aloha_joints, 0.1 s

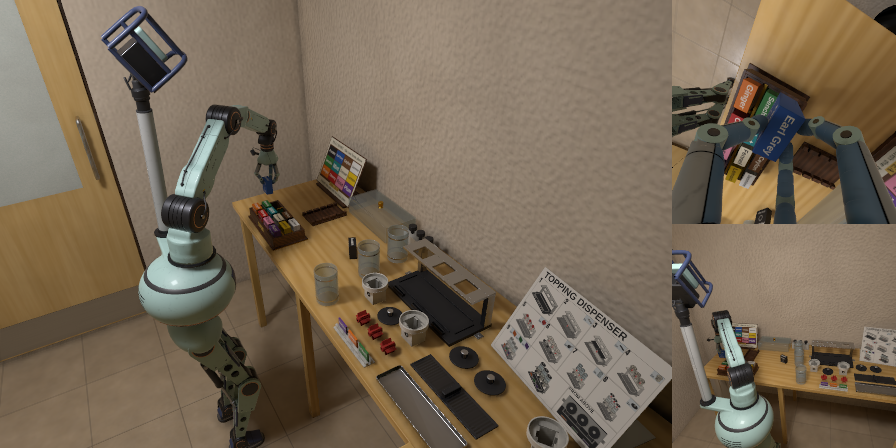R joints -43 45 73 0 62 45, 430 420 175, -7 0 -100, 100 -4 -7, 31, tips 0 -29 147, 18 12 145, -15 12 145. Torso joints 318. Base. Camera -169 -1472 1130, 38 76 -53, 88 -47 -5
[-0.750, 0.779, 1.272, 0.002, 1.086, 0.788, 0.22, 0.000, -0.029, 0.147, 0.018, 0.012, 0.145, -0.015, 0.012, 0.145, 0.318, 0.000, 0.000, 0.000]

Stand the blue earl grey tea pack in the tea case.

[-0.655, 0.721, 1.383, 0.016, 1.063, 0.677, 0.11, 0.000, -0.019, 0.143, 0.016, 0.007, 0.143, -0.012, 0.003, 0.142, 0.318, 0.000, 0.000, 0.000]
